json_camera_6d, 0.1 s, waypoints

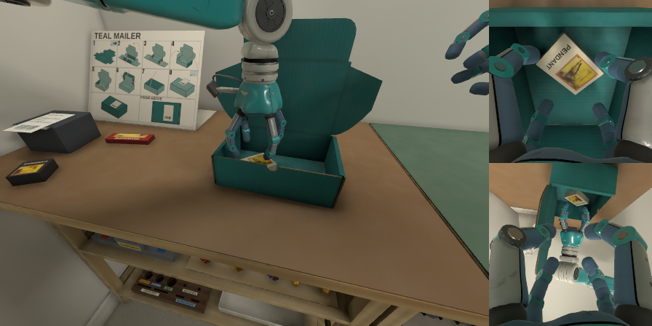R 307 -129 256, -73 39 56, -60 2 -80, 44, tips 0 -29 123, 28 0 123, 0 28 123, -28 0 123. L 25 -37 392, 0 82 57, -48 -50 72, 66, tips 0 41 123, 48 0 123, 0 -39 123, -48 0 123. Base. Head 13 34. Camera 257, 0 -83 -56
{"right": {"position": [0.307, -0.129, 0.256], "rotation": [0.324, 0.919, -0.225, -0.600, 0.016, -0.800], "gripper": 0.044, "thumb": [0.000, -0.029, 0.123], "index": [0.028, 0.000, 0.123], "middle": [0.000, 0.028, 0.123], "ring": [-0.028, 0.000, 0.123]}, "left": {"position": [0.025, -0.037, 0.392], "rotation": [-0.880, 0.267, -0.394, -0.475, -0.499, 0.725], "gripper": 0.066, "thumb": [0.000, 0.041, 0.123], "index": [0.048, 0.000, 0.123], "middle": [0.000, -0.039, 0.123], "ring": [-0.048, 0.000, 0.123]}, "base": [0.000, 0.000, 0.000], "head": [0.220, 0.599]}

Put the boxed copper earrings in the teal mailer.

{"right": {"position": [0.307, -0.129, 0.257], "rotation": [0.322, 0.918, -0.232, -0.605, 0.011, -0.796], "gripper": 0.044, "thumb": [0.000, -0.029, 0.123], "index": [0.028, 0.000, 0.123], "middle": [0.000, 0.028, 0.124], "ring": [-0.029, 0.000, 0.123]}, "left": {"position": [0.011, -0.067, 0.374], "rotation": [-0.883, 0.260, -0.392, -0.470, -0.505, 0.724], "gripper": 0.087, "thumb": [0.000, 0.050, 0.123], "index": [0.052, 0.000, 0.123], "middle": [0.000, -0.050, 0.123], "ring": [-0.052, 0.000, 0.123]}, "base": [0.000, 0.000, 0.000], "head": [0.224, 0.595]}
